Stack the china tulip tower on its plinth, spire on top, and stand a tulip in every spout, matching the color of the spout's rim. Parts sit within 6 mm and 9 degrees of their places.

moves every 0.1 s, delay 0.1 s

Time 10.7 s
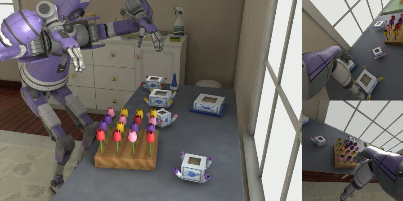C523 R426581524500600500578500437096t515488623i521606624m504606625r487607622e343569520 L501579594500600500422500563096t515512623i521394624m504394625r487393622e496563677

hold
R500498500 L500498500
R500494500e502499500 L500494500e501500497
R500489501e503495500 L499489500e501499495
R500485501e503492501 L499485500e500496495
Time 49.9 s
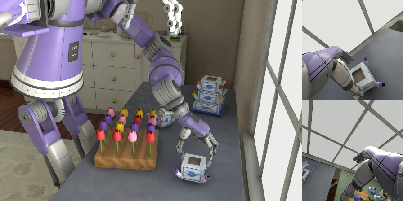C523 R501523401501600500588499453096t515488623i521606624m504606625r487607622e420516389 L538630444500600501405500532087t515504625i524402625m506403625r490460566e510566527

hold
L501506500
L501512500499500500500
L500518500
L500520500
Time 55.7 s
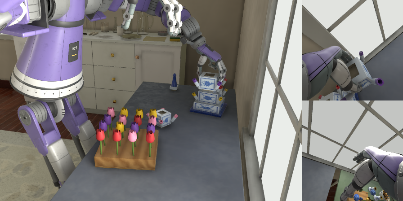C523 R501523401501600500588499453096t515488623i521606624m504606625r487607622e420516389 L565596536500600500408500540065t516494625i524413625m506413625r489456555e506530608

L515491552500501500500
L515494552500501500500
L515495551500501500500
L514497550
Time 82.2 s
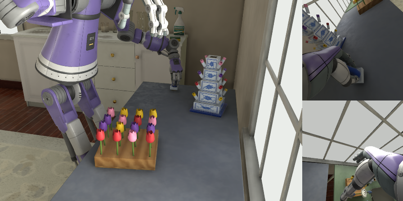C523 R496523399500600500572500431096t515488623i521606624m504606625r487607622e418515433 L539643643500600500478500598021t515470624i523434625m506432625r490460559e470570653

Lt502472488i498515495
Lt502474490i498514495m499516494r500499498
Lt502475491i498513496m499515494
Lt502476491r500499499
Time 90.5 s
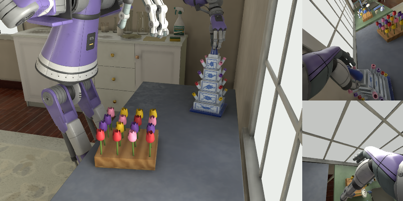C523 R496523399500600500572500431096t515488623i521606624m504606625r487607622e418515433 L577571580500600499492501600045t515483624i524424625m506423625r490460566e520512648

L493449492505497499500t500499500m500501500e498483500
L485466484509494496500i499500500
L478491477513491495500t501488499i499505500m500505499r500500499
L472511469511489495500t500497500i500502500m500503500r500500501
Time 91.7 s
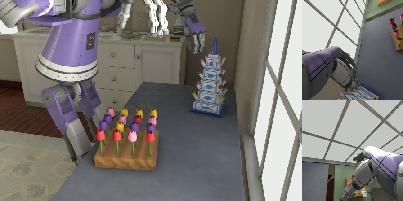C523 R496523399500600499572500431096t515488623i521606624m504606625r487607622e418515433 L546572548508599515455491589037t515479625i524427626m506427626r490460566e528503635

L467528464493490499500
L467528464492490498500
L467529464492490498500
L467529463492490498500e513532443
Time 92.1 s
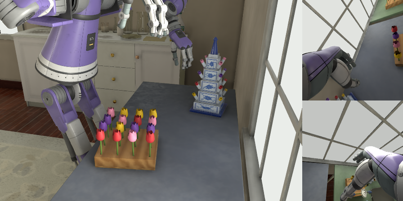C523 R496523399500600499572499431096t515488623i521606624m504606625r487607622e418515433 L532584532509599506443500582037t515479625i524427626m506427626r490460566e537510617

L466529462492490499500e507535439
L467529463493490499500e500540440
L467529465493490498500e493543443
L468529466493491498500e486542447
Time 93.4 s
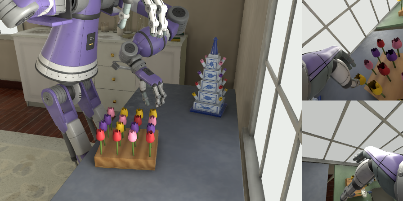C523 R496523399500600499572500431096t515488623i521606624m504606625r487607622e418515433 L505612502513598489424517562037t515479625i524427626m506427626r490460566e532544571

L501499501
hold
L501500501
hold
hold
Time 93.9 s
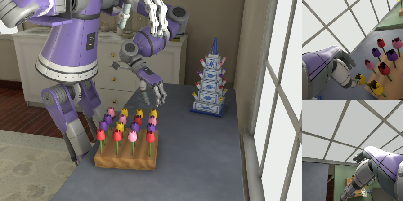C523 R496523399500600500572500431096t515488623i521606624m504606625r487607622e418515433 L505612502513598489424517562037t515479625i524427626m506427626r490460566e532544572

L500506500
L500512500
L500518499
L500520499
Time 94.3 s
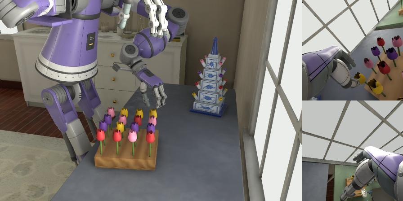C523 R496523399500600499572500431096t515488623i521606624m504606625r487607622e418515433 L505614502513598489424517562037t515479625i524427626m506427626r490460566e531545572

L500519500e496509498
L500514500e497505497
hold
L500502500
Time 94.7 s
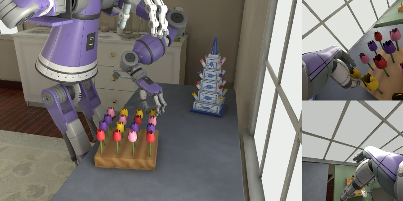C523 R496523399500600500572500431096t515488623i521606624m504606625r487607622e418515433 L505622502513598489424517562037t515479625i524427626m506427626r490460566e530549571

hold
Lt500494500i500506500m500506500
Lm500511500
Li500506500m500506500
Lt500495500i500506500m500505500
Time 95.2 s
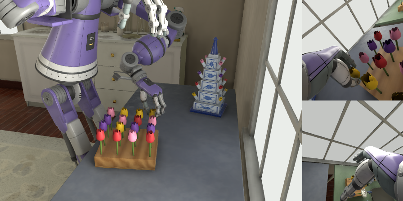C523 R496523399500600499572500431096t515488623i521606624m504606625r487607622e418515433 L505622502513598489424517562028t515475625i524432626m506432626r490460566e530549571

Lt500498499i500502499m500502499
Lr500500499
Lr500500498
Lm500501500
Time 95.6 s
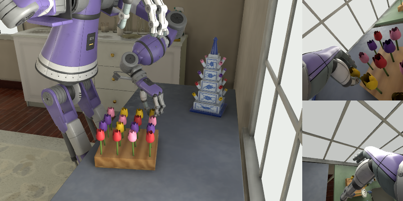C523 R496523399500600499572500431096t515488623i521606624m504606625r487607622e418515433 L505622502513598489424517562024t515474624i524435625m506436625r490460566e530549571

hold
hold
L500496500
L500490500
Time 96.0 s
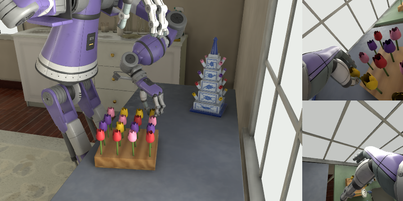C523 R496523399500600499572500431096t515488623i521606624m504606625r487607622e418515433 L505622502513598489424517562024t515474624i524435625m506436626r490460564e530549571

L500482500
L501475500t500499500
L500475500e505485499
L500480500
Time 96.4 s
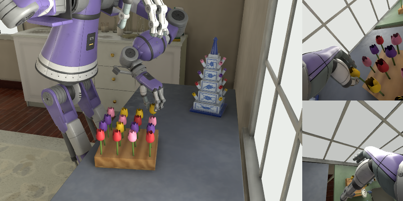C523 R496523399500600500572500431096t515488623i521606624m504606625r487607622e418515433 L505615502513598489424517562024t515474624i524435625m506436626r490460564e531546572

L499488499
L500495500
hold
hold
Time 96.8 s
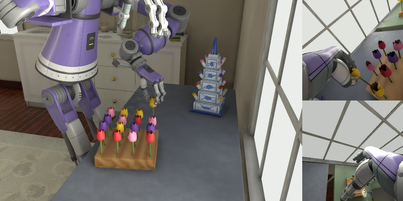C523 R496523399500600500572500431096t515488623i521606624m504606625r487607622e418515433 L505609502513598489424517562024t515474624i524435625m506436626r490460564e532542572

hold
L504493501501499500500
L510486503502499500500
L523486507505497501500
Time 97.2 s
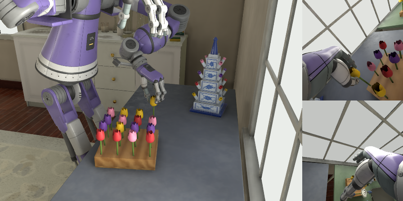C523 R496523399500600500572500431096t515488623i521606624m504606625r487607622e418515433 L506607502513599490423517562024t515474624i524435625m506436626r490460564e533542572

L537491513508496502500e511478519
L547493516510495503500e512475523
L550494517511494503500e509477522
L552493517511494502500e507479521
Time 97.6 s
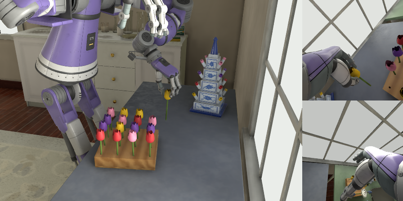C523 R496523399500600500572500431096t515488623i521606624m504606625r487607622e418515433 L522604508511599503419507558024t515474624i524435625m506436626r490460564e537533579

L551493516511494502500e505480517
L551494517511494503500e504483514
L551494517511494503500e503486510
L552494518511494502500e501488506
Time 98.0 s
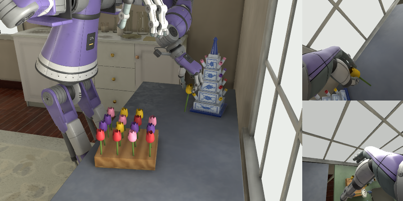C523 R496523399500600500572500431096t515488623i521606624m504606625r487607622e418515433 L544601516506598520414495551024t515474624i524435625m506436626r490460564e539525587

L552493517511495502500e500490502
L552493517511494502500e500492498
L551495518511494502500e500496493
L551495517511495502500e499498489
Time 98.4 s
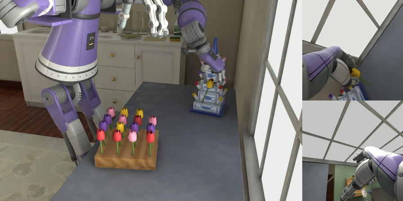C523 R496523399500600500572500431096t515488623i521606624m504606625r487607622e418515433 L566598524500593536410484542024t515474624i524435625m506436626r490460564e540521588

L551495518511495502500e498501484
L548498519511495502500e497505481
L544502520510495501500e496509480
L528510520507496500500e497511489
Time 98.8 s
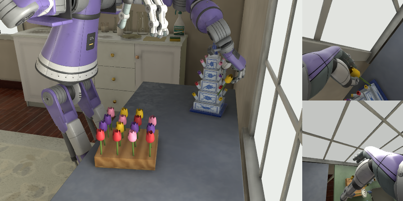C523 R496523399500600499572500431096t515488623i521606624m504606625r487607622e418515433 L587596532493586550408475531023t515474624i524435625m506436626r490460564e539521582

L512516518e499510500
L502517514
L498512509500500500500
L498507504
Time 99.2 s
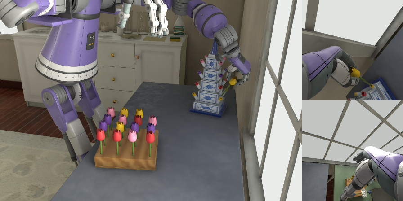C523 R496523399500600499572499431096t515488623i521606624m504606625r487607622e418515433 L592602539492584553408473528023t515474624i524435625m506436626r490460564e538525580

hold
hold
hold
L500501500
L501502501500501499500
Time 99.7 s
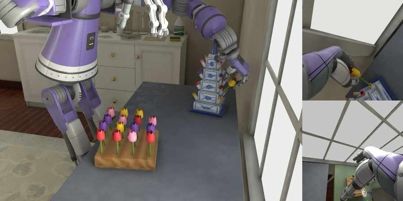C523 R496523399500600499572500431096t515488623i521606624m504606625r487607622e418515433 L592603539491584553408473528023t515474624i524435625m506436626r490460564e538526581

L502504502
L502504503501501499500
L501504503
L501504503500500499500
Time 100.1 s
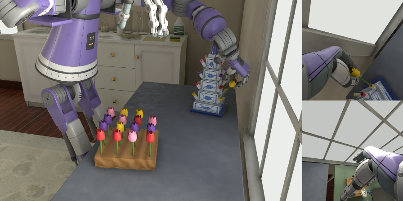C523 R496523399500600499572500431096t515488623i521606624m504606625r487607622e418515433 L593605540493584554408474529023t515474624i524435625m506436626r490460564e538527581

L500504503500500499500
L499503502
L499503502
L499504502
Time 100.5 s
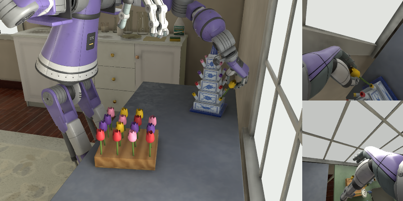C523 R496523399500600499572500431096t515488623i521606624m504606625r487607622e418515433 L592606541494584554408475529023t515474624i524435625m506436626r490460564e538528582

L499504502
L499504502
L499504503
L499505503
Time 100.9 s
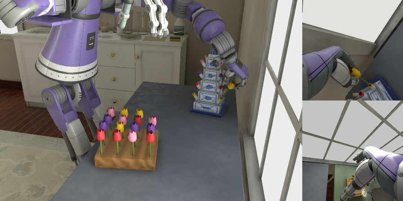C523 R496523399500600499572500431096t515488623i521606624m504606625r487607622e418515433 L592608542494584554408475529023t515474624i524435625m506436626r490460564e538528582

L499505503
L499505503
L499504504
L499505504
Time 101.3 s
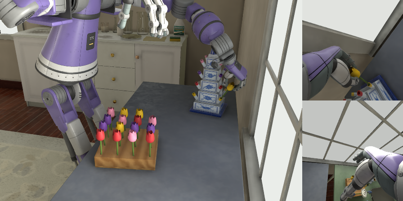C523 R496523399500600500572500431096t515488623i521606624m504606625r487607622e418515433 L592610544494584554408475529023t515474624i524435625m506436626r490460564e538529583

L499505503
L499505503
L499504503
hold
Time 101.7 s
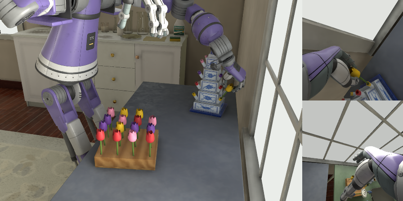C523 R496523399500600500572500431096t515488623i521606624m504606625r487607622e418515433 L591612545494584554408475529023t515474624i524435625m506436626r490460564e538530585

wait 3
L500501500t500499500m500501500
Lt500501500i500499500m500499500
Lt500502500i500498500m500498500
Lt500503500i500497500m500497500
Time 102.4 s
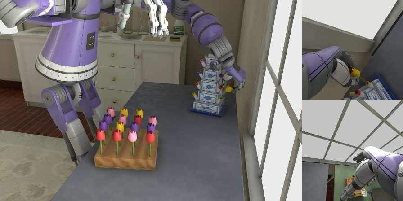C523 R496523399500600499572500431096t515488623i521606624m504606625r487607622e418515433 L591613545494584554408475529024t515474624i524435625m506436626r490460564e538531585

Lt500505500i500495500m500494500
Lt500503500m500493499r500500501
Lt500502500i500496500
Lm500498500
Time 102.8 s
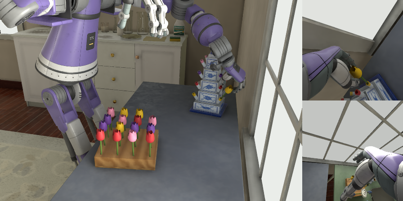C523 R496523399500600499572500431096t515488623i521606624m504606625r487607622e418515433 L591613545494584554408475529033t515478624i524430625m506430625r490460565e538531585

Lr500500501
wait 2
L500496498i500500501
L502489493
L499481485499501500500
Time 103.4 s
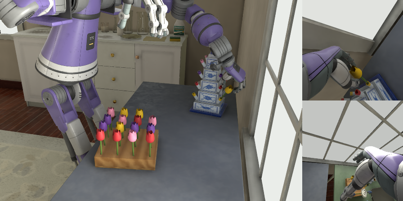C523 R496523399500600499572500431096t515488623i521606624m504606625r487607622e418515433 L591612545494584554408475529036t515479624i524428625m506428625r490460566e538530585

L493474476498501500500e501484492
L479477473496503500500e502483497
L463489473494505500500e502487506
L452498475492507500500e502493511
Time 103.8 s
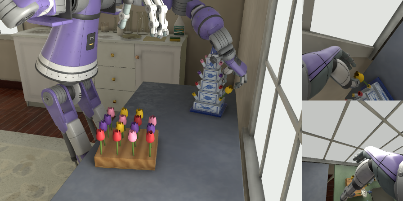C523 R496523399500600500572500431096t515488623i521606624m504606625r487607622e418515433 L587603536496585552408476532036t515479624i524428626m506428625r490460566e539525583

L449503477491507501500e502497509
L449502476491507501500
L448503476491506501500
L449502476491506501500
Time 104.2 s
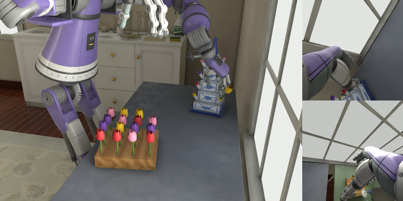C523 R496523399500600500572500431096t515488623i521606624m504606625r487607622e418515433 L566603526500591541412481544036t515479624i524428626m506428625r490460566e540523586

L448503476491507501500e498504493
L449503476491507501500e498505489
L448502475491507501500e497508486
L449503476492507501500e496511484
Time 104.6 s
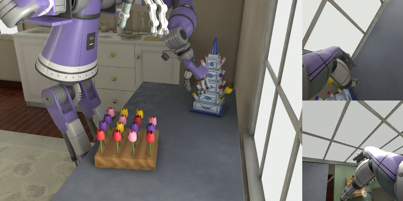C523 R496522399500600499572499431096t515488623i521606624m504606625r487607622e418515433 L544604515503596528417487555036t515479624i524428626m506428625r490460566e539525583

L450502476491507500500e494511481
L450503477491507500500e493513479
L449504477491507501500e492515477
L449503476491507501500e490516474
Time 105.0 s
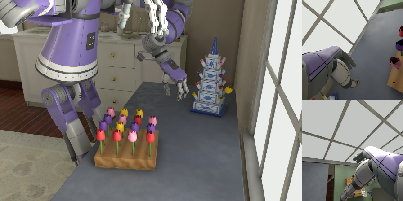C523 R496523399500600499572500431096t515488623i521606624m504606625r487607622e418515433 L522605504505599515424494564036t515479624i524428626m506428625r490460566e537530575

L449503475491507500500e487517472
L451504476492507500500e484517473
L455507479492506500500e483517475
L465510484494505500500
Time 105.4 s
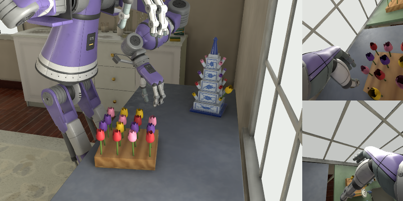C523 R496523399500600499572499431096t515488623i521606624m504606625r487607622e418515433 L501607494505600502431502572036t515479624i524428626m506428625r490460566e531537564

L477513490496503501500
L490511495
L497506498499501500500
hold
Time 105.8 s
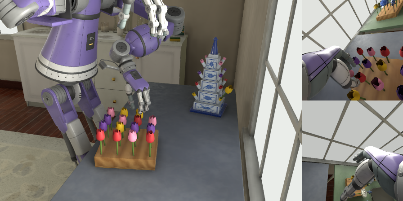C523 R496523399500600499572500431096t515488623i521606624m504606625r487607622e418515433 L490612489505600495434507575036t515479624i524428626m506428625r490460566e526543558

hold
L501506501
L501512501
L501518500
